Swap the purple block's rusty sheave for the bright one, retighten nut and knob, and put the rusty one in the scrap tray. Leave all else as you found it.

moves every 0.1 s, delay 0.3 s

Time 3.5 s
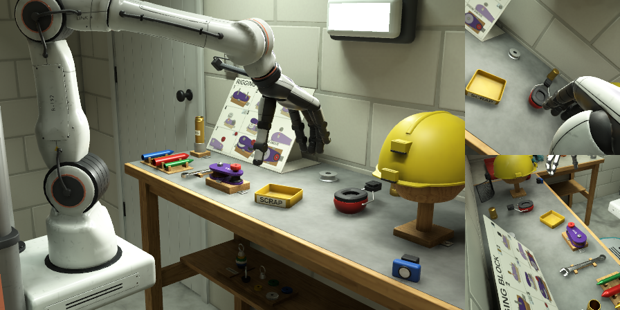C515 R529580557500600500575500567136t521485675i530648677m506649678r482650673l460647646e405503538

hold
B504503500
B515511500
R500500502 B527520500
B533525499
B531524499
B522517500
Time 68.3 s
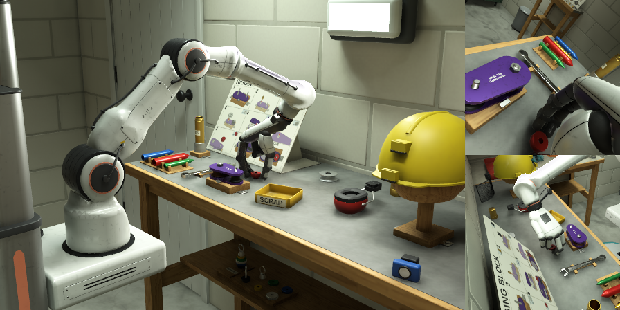C515 R519627668501600500418500557038t521537676i534597678m509596677r485561582l468559574e469531595

R500492499r500500503l501498504
R500484499i500499500r500500503l501500502
R499477499
R499469499
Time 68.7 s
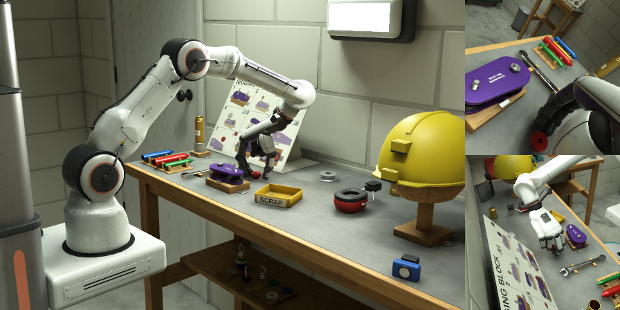C515 R519626668501600500418500557044t522533676i534599678m509598678r486557592l469556583e469531595

R499464499m500501500
R500466499
R500475499
R499486499
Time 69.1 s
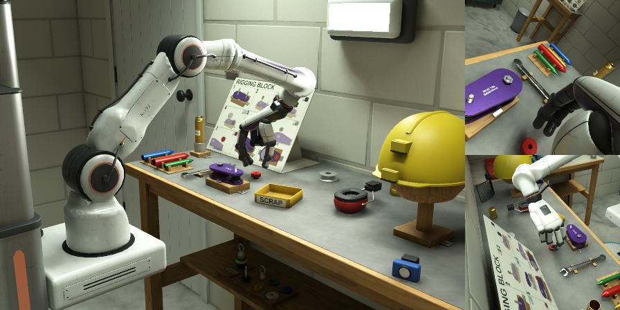C515 R519618668501600500418500557042t521534676i534598678m509598678r486557594l470556584e468528593

R499495499
hold
hold
hold
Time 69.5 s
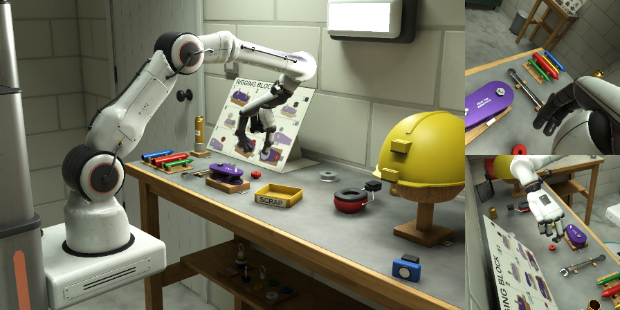C515 R519607668501600500418500557043t521534676i534598678m509599678r486557594l470556584e466526592

Rt500497501i499506501m500497498
Rt500484503i497521503m499480485
Rt500466502i493536502m499466461
Rt500459498i491536498m500469446
Rt500468496i492527495m501489452
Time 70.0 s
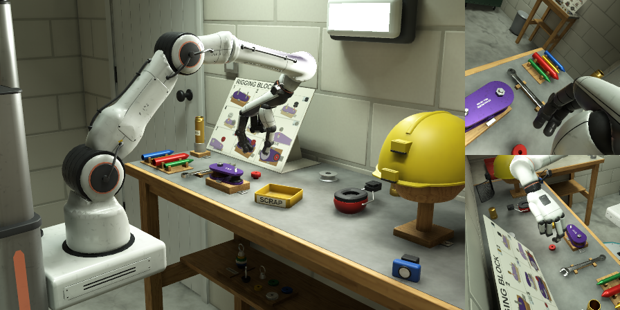C515 R519607668501600500418500557046t521532677i533602679m508596676r486557594l470556584e466527592

Ri495514496m501498475
Rm501498490
Rm501499494
Rt500505501i499498500
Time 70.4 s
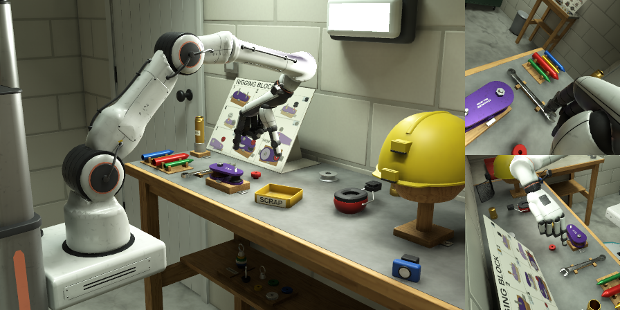C515 R519607668501600500418500557096t521487676i523646677m508562614r486557594l470556584e466527592

R498499499500506500500t500511501i499494501m500501497
R496499498500515500500t500515501i499490501
R493498496500525500500t500513500i500493499
R491498495501533499500t500512500i500494499
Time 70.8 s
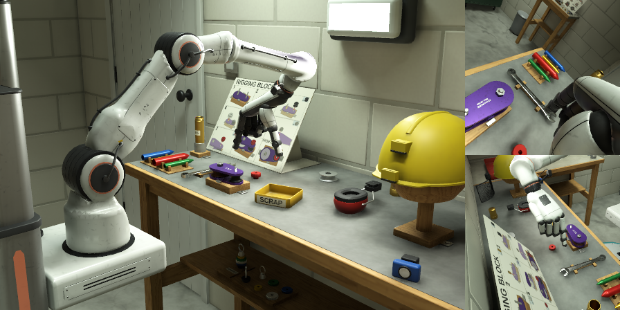C515 R519607668500600500418500558093t521488676i522643678m509562606r486557594l470556584e466527592

R491498495501537499500t500513500i500492499
R490498494501539499500t500513500i500489500
R490499495501539499500t500511500i500489500
R490498495501538498500t500509497i500488500
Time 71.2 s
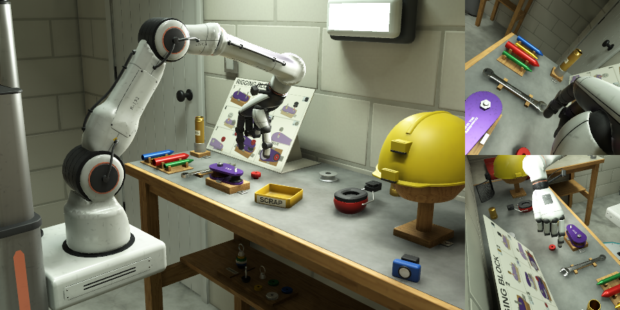C515 R516607667500600499448501586070t521506677i521632678m509562606r486557594l470556584e458518585

R491498495501535498500t500509491i500489495
R492498495501531498500t500509484i500488488
R493499496501527499500t500505489i502488480
R493499497500524499500t501504490i502489484
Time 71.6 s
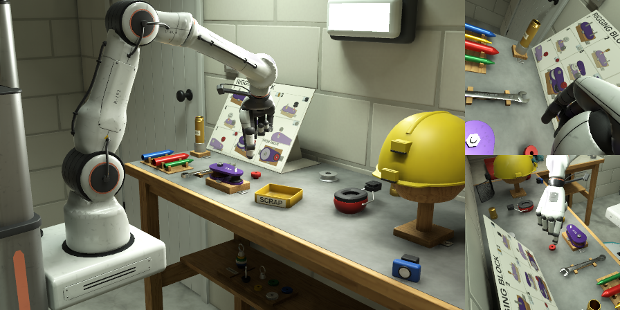C515 R512607665499600499503501600046t522521675i521616678m509562606r486557594l470556584e442508574

R494499497500522498500t502508493i502490492
R494498497500520498500t502513494i501491499
R495498497500519499500i500495500
R495499498499518499500i501497500
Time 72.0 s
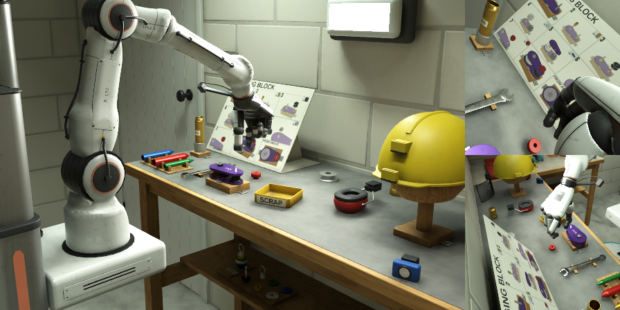C515 R509607664499600500542500591029t523530659i523599657m509562606r486557594l470556584e430504568

R495499498499518499500t500498501
R495499498500518499500t500496499i501495498m500500499r500500499
R496499497500518499500t500500499i499499500m500501500r500499500
R496499497499519499500t501503499i500498499r500500499
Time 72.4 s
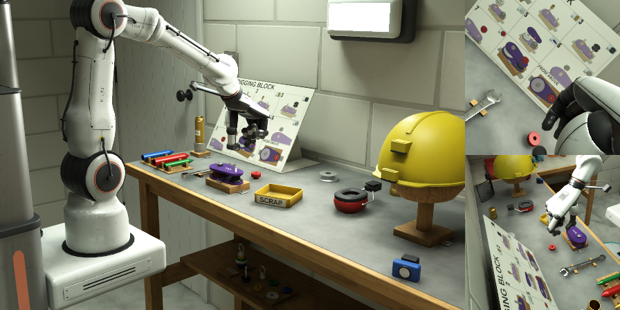C515 R507607663500600500566500575014t524541655i525592657m509561605r486557594l470556584e425503564

R495499497499521500500i500501500m500500501r500500501
R494499497499525500500i500501500
R494499497499528499500
R493499497499532499500
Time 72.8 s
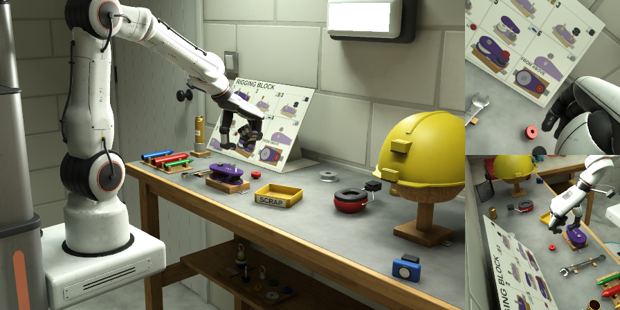C515 R505606663500600501585500553014t524541654i525590656m509562605r486557593l470556584e423503563

R492499496499536499500
R491500496498538500500
R491500496498538500500
R491500496498537500500
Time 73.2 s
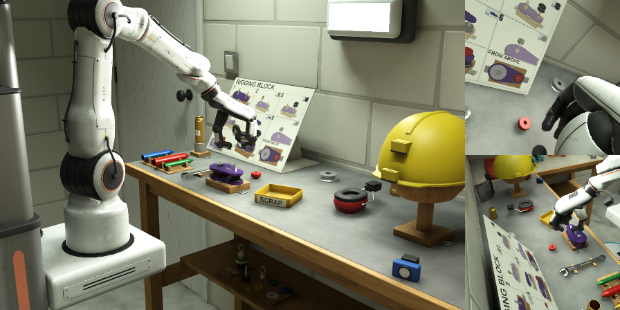C515 R503606662500600502598500518013t525542654i525591656m509562606r486557594l470556584e423503566

R491500496499539501500
R491500496499539501500
R491500495499538501500
R491501495499538501500
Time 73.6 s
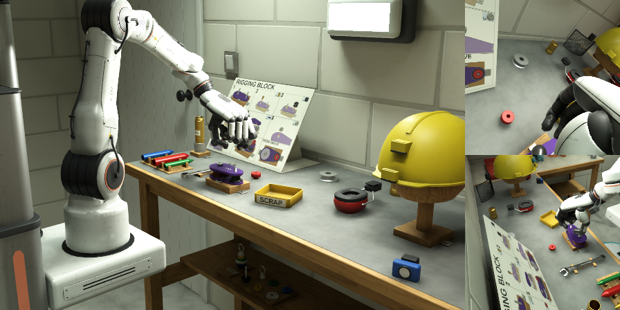C515 R499606660501600501590500455013t525542654i525591656m509562606r486557594l470556584e427506578

R491501495499539502500
R491500496499539502500
R491500496499538502500
R491500495499538501500
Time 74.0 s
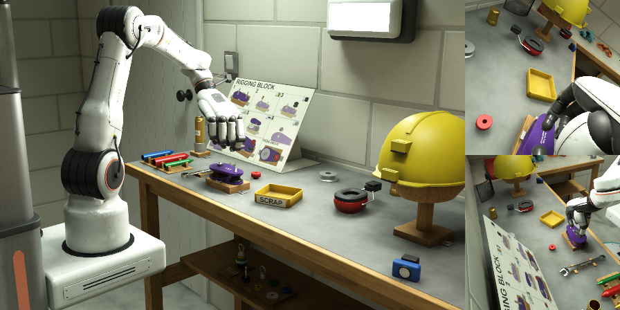C515 R495606658502600501551500414013t525542654i525591656m509562606r486557594l470556584e432511591

R490500494500539501500
R492500495500533501500
R494500496500525502500
R496500497500514502500
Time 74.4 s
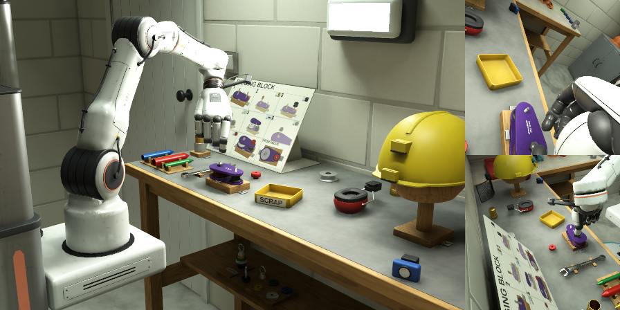C515 R491606657502600500495500400013t525542654i525591656m509562606r486557594l470556584e439517600

R499499498500506501500
hold
hold
R499505498
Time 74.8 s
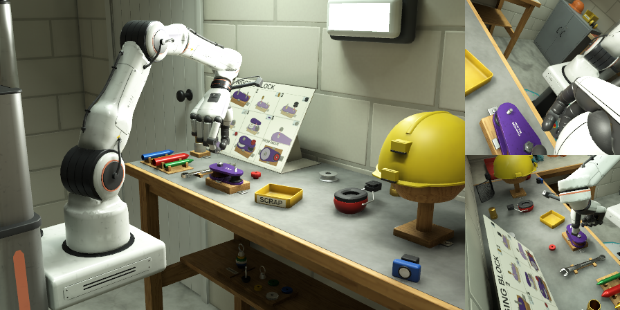C515 R489607655501600500464500407013t525542654i525591656m509562606r486557594l470556584e444520601

R499511498
R500517499
R500519499
R500517499
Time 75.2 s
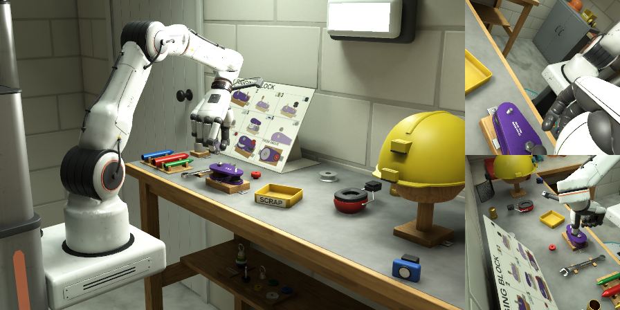C515 R489608655500600499464500407013t525542654i525591656m509562606r486557594l470556584e444520602

R499513498
R500507498501499500500
R500504499
hold
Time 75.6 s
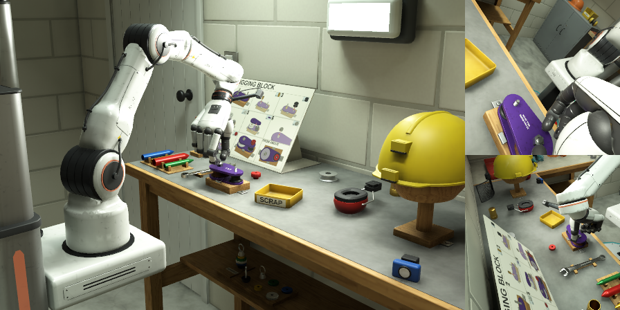C515 R489616656500600499464499407013t525542654i525591656m509562606r486557594l470556584e446522604

hold
Rt500502501i500498501
Rt500508501i501492501
Rt500501500i500499500r500500499
Rt500503498i501497498m500500498r500500498l500500499
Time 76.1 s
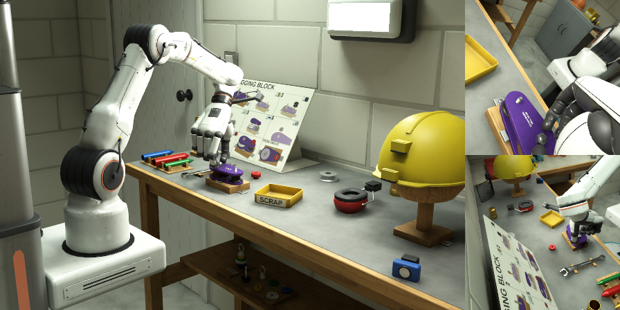C515 R489618656500600500465500406013t525542654i525591656m509562606r486557594l470556584e446522604

Rt500506497i501493497m500499495r500500496l500500496
Rt500509497i501491497r500500496l501501496
Rm500500495r500500496l501501496
Rt501506498i501494498m500500495r500500496l501501497
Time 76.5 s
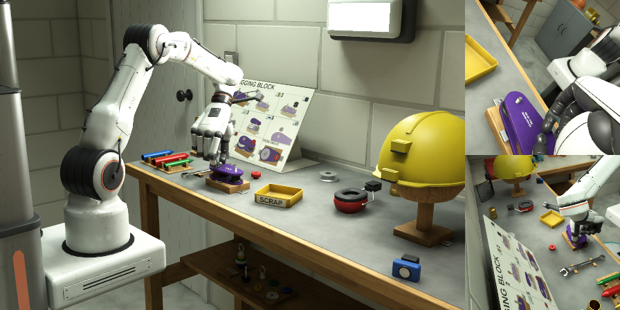C515 R489618656500600500465500406008t525546654i525588656m509562605r486557593l470556584e446522604

Rt501507498r500501496l501501497
R499500498i501493498m500500496r500501496l500501497
Rt501508497m500500496r500501496l500501497
Ri501493497m500500496r500501496l500501497
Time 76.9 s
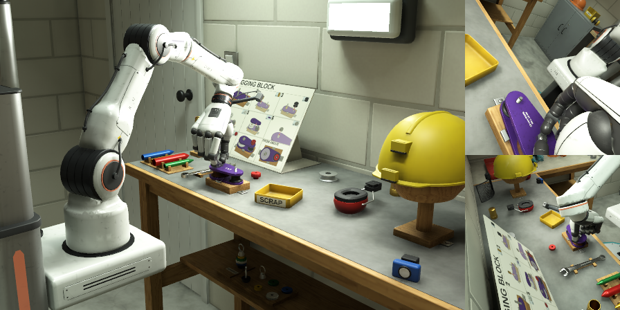C515 R489618656500600500465500406001t525550653i526583655m509561598r486557588l470557579e446522604

Rm500501496r499501496l500501497
R499500498500499500500
R499500498500490500500m500502498r499502498
R500501498500478500500
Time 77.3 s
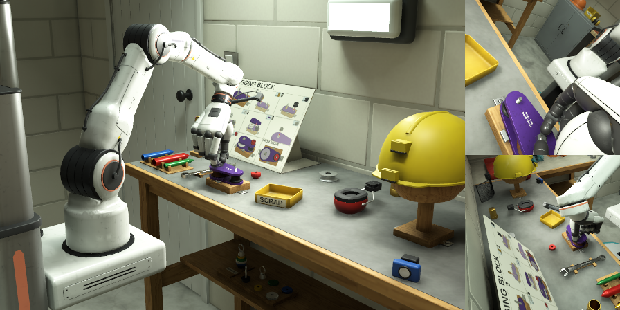C515 R489618656500600500465500406001t525550654i526583656m509561593r486558583l470558575e446522604

R500501497500463500500
R500500497500452500500
R500500497500449500500
R500500497499447500500
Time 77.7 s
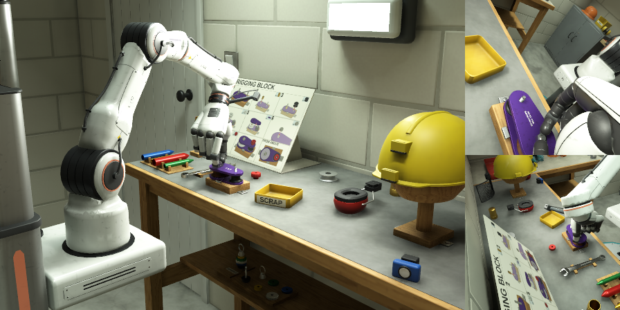C515 R489618656500600500475500403002t525550654i526583656m509563590r486559580l469559573e443520603

R501500497499447499500
R501500497500447499500
R501500497501447500500
R501500498500448500500
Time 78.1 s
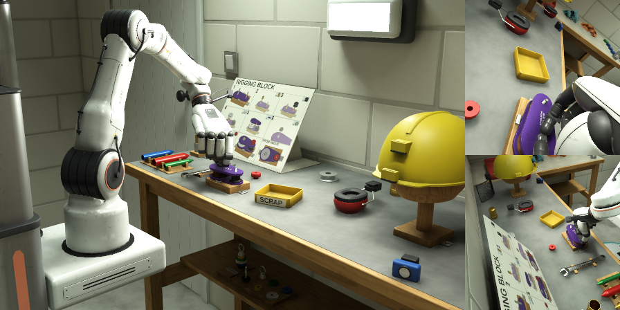C515 R489618655499600500551500414002t525550654i526583656m509563590r485560580l469559573e432512593

R501501498500449499500
R501501498501450499500
R501501498501458500500
R501501498501467500500
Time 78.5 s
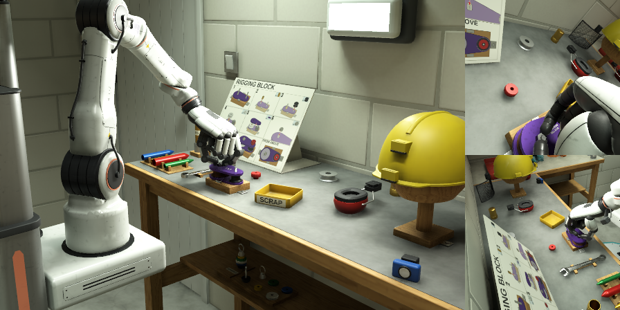C515 R490618655499600499597501475002t525550654i526583656m509563590r485560580l469559573e424505573

R500501499501470500500
R500501499501475500500
R500501499501480500500
R500501499501482500500
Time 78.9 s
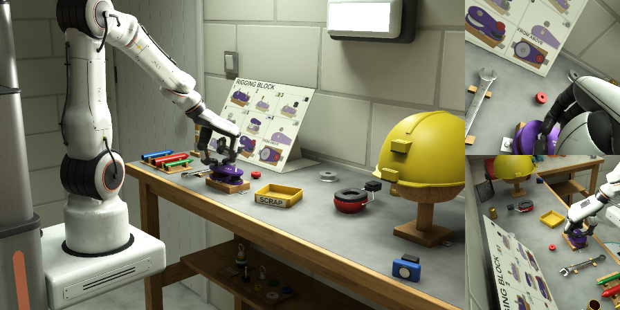C515 R490618655500600499594501533002t525550654i526583655m509563590r485560580l469559573e419503559

R500501499501484500500
R500501499501486500500
R500501499501486500500
R500501499501486500500
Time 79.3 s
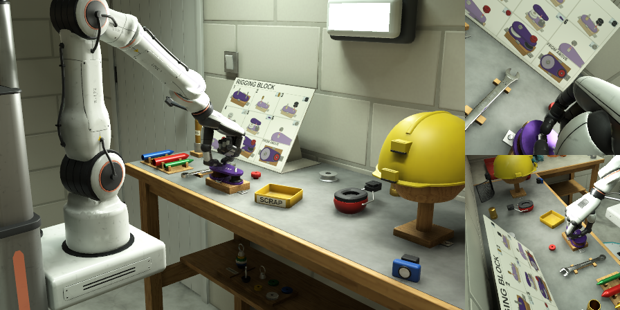C515 R490618655500600499574501567002t525550654i526583656m509563590r485560580l469559573e417503556

R500501499500487500500
R500501499500486501500
R500501499500484501500
R500501499501483500500
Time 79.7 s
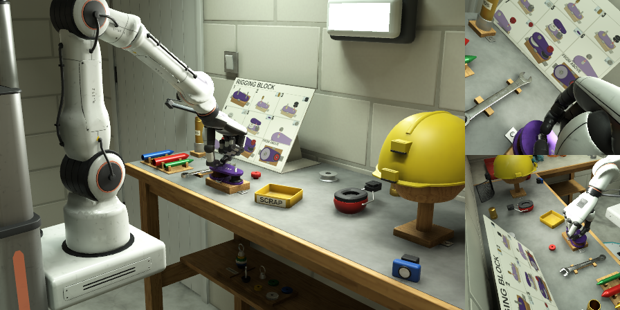C515 R491618655501600500559500581002t525550654i526583656m509563590r485560580l469559573e417503556

R499501499501482500500
R499501500500479501500
R499501500500476501500
R499501500501473501500
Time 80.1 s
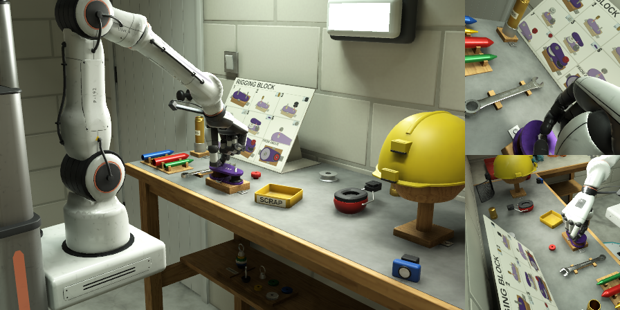C515 R491618655501600499538500592002t525550654i526583656m509563590r485560580l469559573e419503558

R499501500501467501500
R499501501500462501500
R499501501500456501500
R499501500500452501500
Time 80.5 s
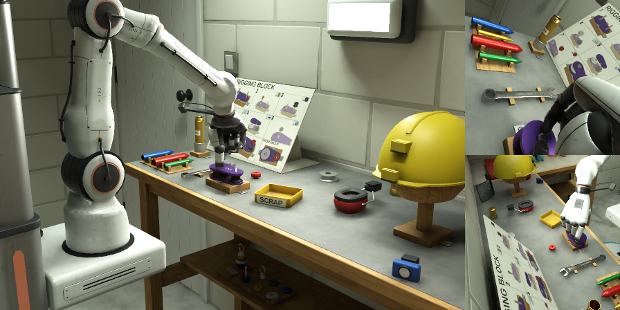C515 R491618655501600500504500600002t524550654i526583656m509563590r485560580l469559573e425503563

R499501500499448502500
R498500500499448502500
R498500500499456502500
R498501500498467501500
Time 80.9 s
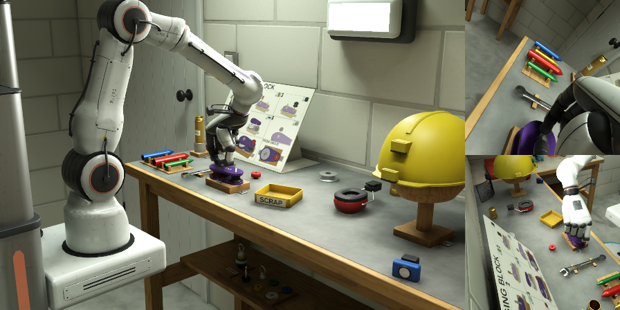C515 R491618656502600501443501582002t524550654i526583656m509563590r485560580l469559573e440507574

R499501500498479501500
R499501500499491501500
hold
hold
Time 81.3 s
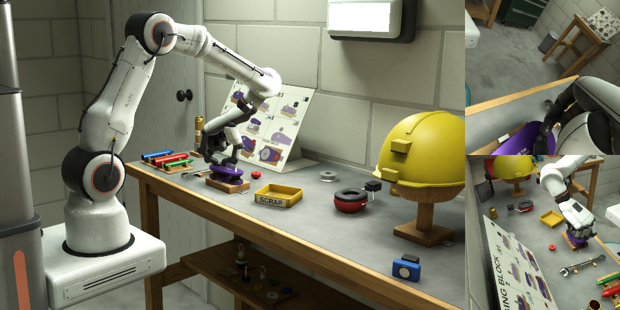C515 R490618656501600501404501530002t524550654i526583656m509563590r485560580l469559573e451515586

Rt500506498i501495498r500501499
Rt500502499i500499499
Rt500499500i500501500r500499500
Rt500498500i500502500r500499500
Rt500498500i500502500
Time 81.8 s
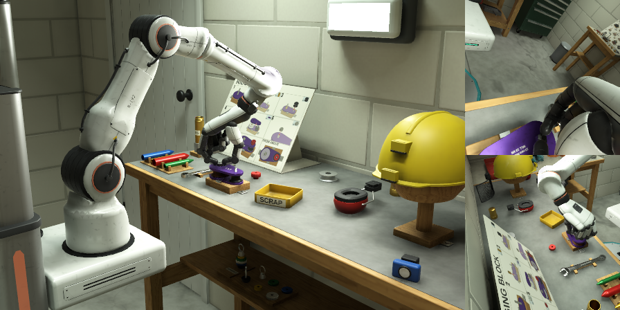C515 R490618656500600500402500522002t525550654i526582656m509563590r486560580l469559573e452516588

Rt500497500i500503500
Rt500494500i499506500m500499503r500499502l500499502
Ri499505501m500499508r500499505l500498505
Rm500499508r500499505
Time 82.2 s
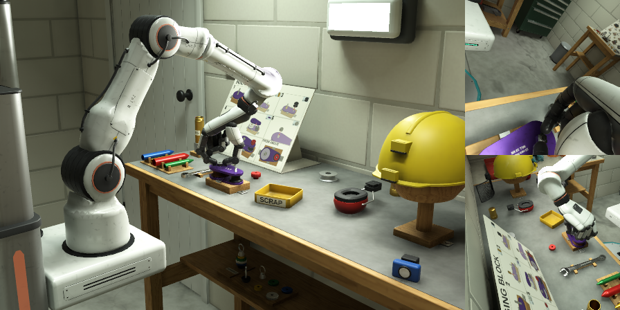C515 R490618656500600500402500522005t525547654i526585655m509563590r486559580l469559573e453516588

Rt500499501i500501501m500500509r500499509l501498507
R500499498500502500500i500502501m500500508
R500499498500512500500r500500506l501499505
R500499498500524499500r500500503
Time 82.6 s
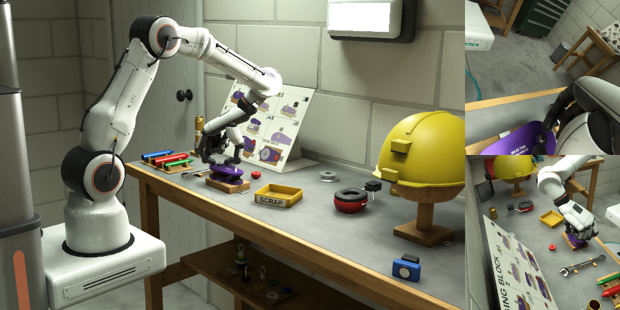C515 R490618656500600500402500522013t525542654i525590656m509562598r486558585l469557577e453516588

R500499498500537499500r500500502l501500502
R500499499501547499500m499500501
R501499498501552499500i499501501
R500499497502551499500m500500501
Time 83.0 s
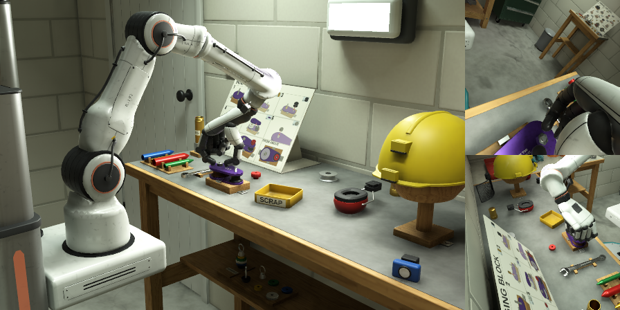C515 R490618656500600499411501545013t525542655i525591656m509562605r486557593l470556584e451514585

R500499497502548498500i499502501
R500500497501544498500
R500500498501537498500
R500500498501530498500
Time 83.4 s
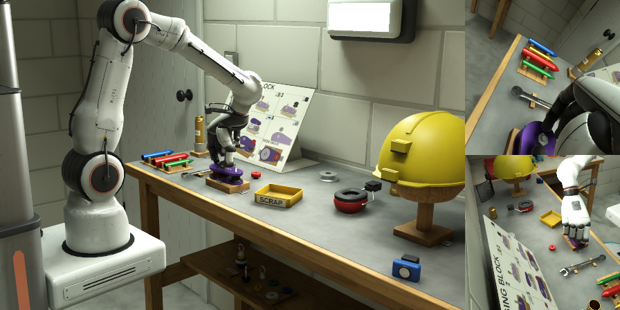C515 R490618656499600498458501591013t525542655i525591656m509562605r486557593l470556584e438506572

R499500498501526498500
R499500498500523498500i499501501
R499500499499520498500
R500500499499517498500
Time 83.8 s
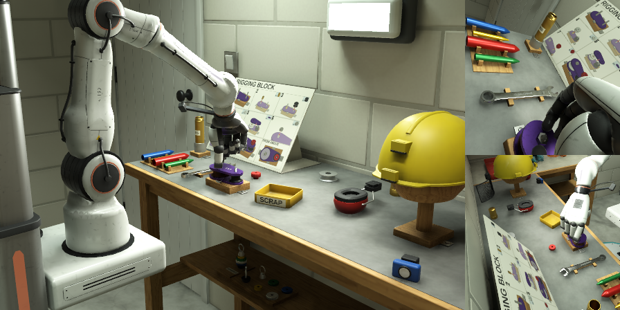C515 R491618655499600500518501598013t525542655i525591656m509562606r486557593l470556584e424503562

R500500499500516499500
R500500499500514499500
R500500499500513499500
R499501499499514499500
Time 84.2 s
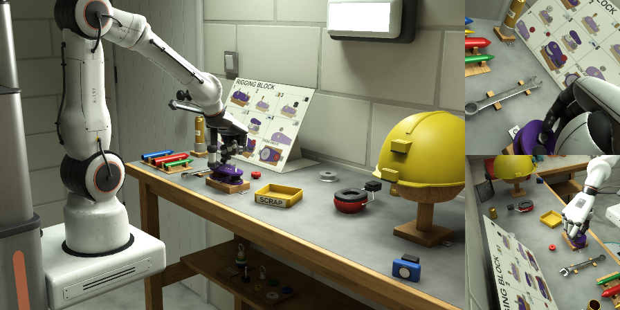C515 R491618655500600499544501590014t525542655i524591656m509562606r486557593l470556584e419503558

R499501499499514500500
R500500499500514500500
R500500499500515500500
R500500499499516499500
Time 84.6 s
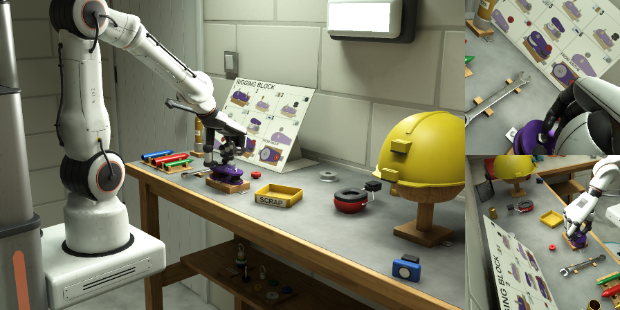C515 R490618655500600500564500577014t525542655i524591657m509562606r486557593l470556584e417503555

R500500499499517499500
R500501499499521500500
R500500499499526500500
R500500499499528499500
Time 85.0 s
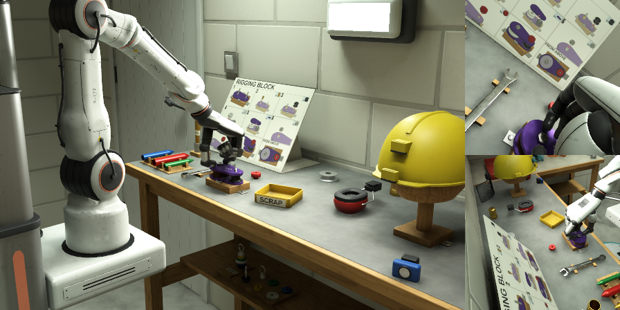C515 R490618655500600500580500560014t525542655i524591657m509562606r486557593l470556584e417503555

R500500499499534499500
R500501499499543500500i499500500
R499501500499549500500i500499500
R498500500499551500500
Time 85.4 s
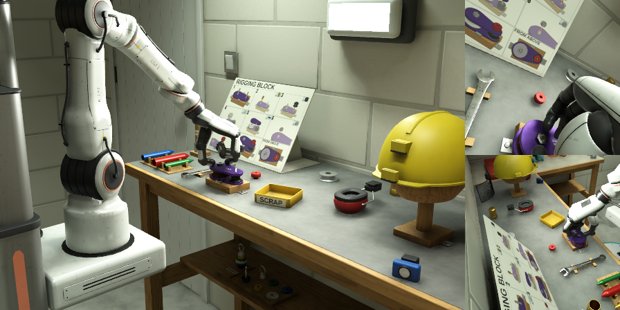C515 R490618655500600500595499531014t525542655i524592657m509562606r486557593l470556584e419503559

R498500500499551501500
R498501500499552502500
R498502501499552502500
R498502501499552502500
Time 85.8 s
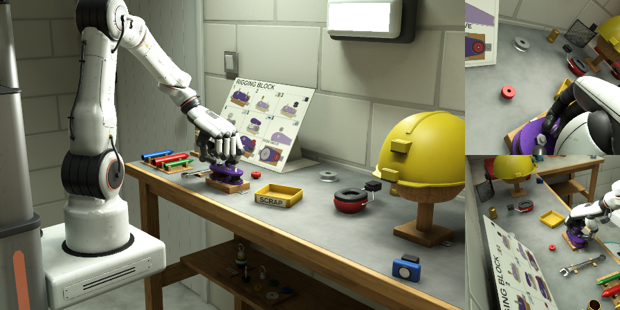C515 R490617655502600501589499454014t525542655i524591657m509562606r486557593l470556584e425505575

R498501500499552502500
R498501500499551502500
R499501501500551502500
R499501501501552502500
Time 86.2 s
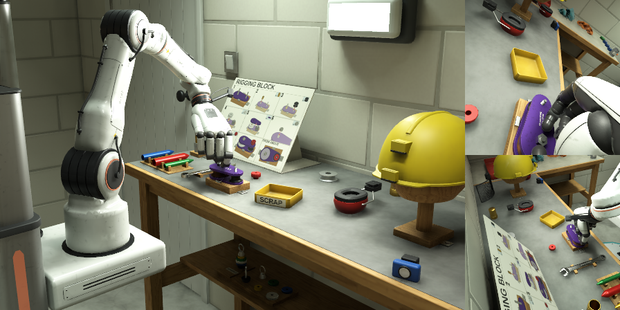C515 R489618655502600501530500405014t525542655i524591657m509562606r486557593l470556584e434513595

R499500500501546502500
R499500500501535502500
R499499500502523502500i500500499
R499499499502510502500
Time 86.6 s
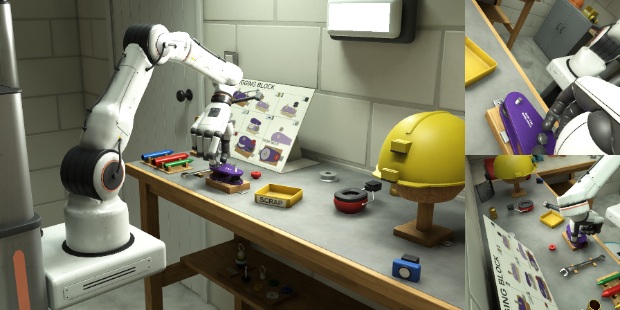C515 R489618656502600499456500410013t525542655i524591657m509562606r486557593l470556584e445522604

hold
hold
R500499500501500500500t500505500i501495501
Ri501491501
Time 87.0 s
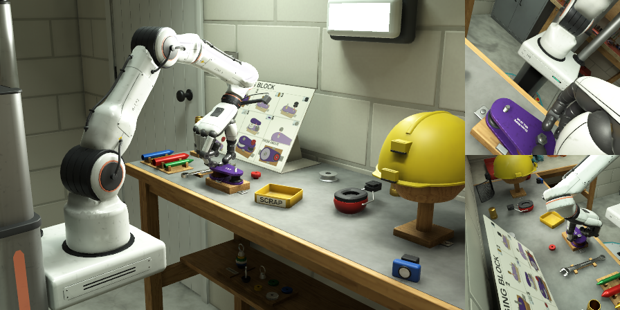C515 R489618656500600499432500426013t525542655i525591656m509562606r486557593l470556584e450524603

R500499499i501495500
Rt499503500i500495500
Rt500502500
Rt500503500i500499500
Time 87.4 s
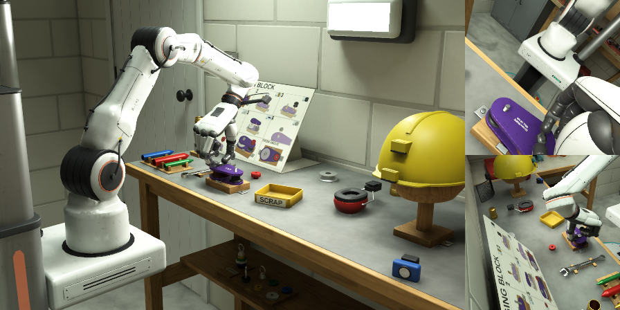C515 R489618656500600500432500426006t525546655i525585657m509562606r486557593l470556584e451524603

Rt500499499i500499499
Rt501503498i501495498m500500498r500500499l500500499
Rt501506497i502492496m500499495r500500496l500500496
Rt501508497i502491496l501500496
Rm500500495r500500496l501501496
Rt501508497i501491496m500500495r500500496l501501496
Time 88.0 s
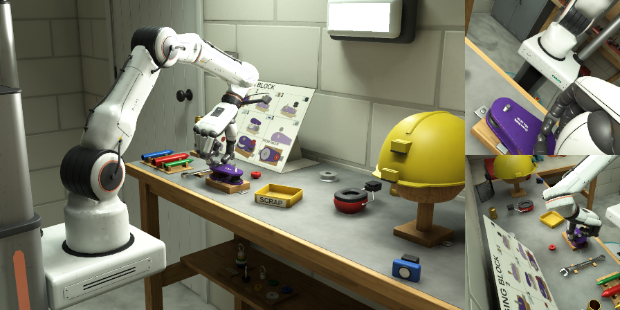C515 R489618656500600500432500426003t524548654i525583657m509562605r486557593l470556584e451524603

Rm500500496r500501496
Rm500500496r500501496l500501497
Rm500500496r500501496l500501497
R500500499500494500500m500500496r499501496l500501497
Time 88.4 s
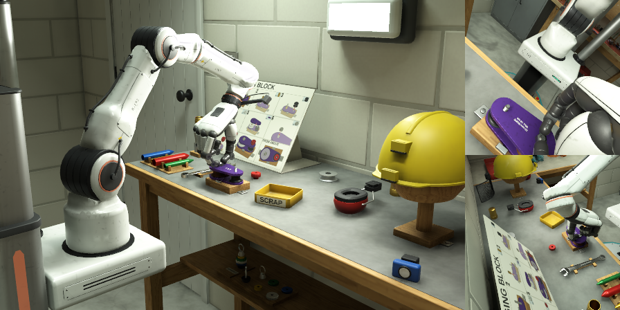C515 R489618656500600500432500426001t525549654i526582656m509561598r486557588l470557579e450523603

R500500499500484500500m500501496r499501496l500501497
R500500498500471500500
R500500498500457500500m500502498r500502498l500501499
R500500497499449499500
